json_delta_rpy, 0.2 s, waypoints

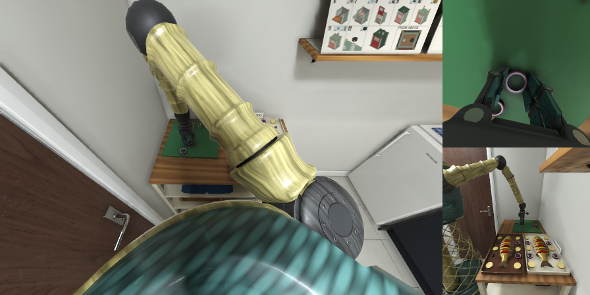R 765 -324 33, 1 0 -100, -65 -76 0, 40. Base. Head -40 51. Camera 109 -50 789, 49 -41 -77, -65 -76 0

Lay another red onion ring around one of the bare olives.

{"arm": {"position": {"x": -0.8, "y": -0.8, "z": 12.1}, "rotation": {"roll": 0.0, "pitch": 0.0, "yaw": -0.1}, "grip": 0.34}}
